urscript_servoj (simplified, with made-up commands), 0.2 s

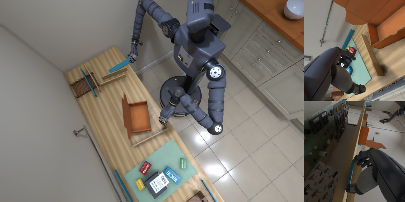R joints 10 94 -76 97 42 53 -49, 361 -446 811, 87 4 -50, 2 99 13, 62, tips 15 8 124, 21 85 126, 4 85 125, -12 86 122, -27 88 109. L joints 58 52 -59 139 30 -113 52, 446 247 996, 8 42 -90, -100 4 -7, 75, tips 15 -2 125, 21 -91 125, 4 -92 125, -13 -92 122, -27 -92 108. Torso joints 688. Base. Camera 610 376 1995, -14 -28 -95, -82 58 -5
right: servoj([0.1684, 1.6387, -1.3308, 1.6855, 0.7292, 0.9244, -0.8465])
right: rq_move(91)
right: set_thumb([0.015, 0.008, 0.124])
right: set_index([0.021, 0.085, 0.126])
right: set_middle([0.004, 0.085, 0.125])
right: set_ring([-0.012, 0.086, 0.122])
right: set_little([-0.027, 0.088, 0.109])
left: servoj([1.0128, 0.9029, -1.0334, 2.4345, 0.5302, -1.9786, 0.9151])
left: rq_move(56)
left: set_thumb([0.015, -0.002, 0.125])
left: set_index([0.021, -0.091, 0.125])
left: set_middle([0.004, -0.092, 0.125])
left: set_ring([-0.013, -0.092, 0.122])
left: set_little([-0.027, -0.092, 0.108])
set_torso([0.688])
set_base([0.000, 0.000, 0.0000])

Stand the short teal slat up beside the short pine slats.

right: servoj([0.1593, 1.5809, -1.3309, 1.5890, 0.7051, 1.0710, -0.7169])
right: set_thumb([0.014, 0.008, 0.124])
right: set_index([0.021, 0.086, 0.126])
right: set_middle([0.004, 0.084, 0.125])
left: rq_move(55)
left: set_index([0.021, -0.092, 0.125])
left: set_little([-0.027, -0.094, 0.107])
set_base([0.000, 0.000, -0.0002])
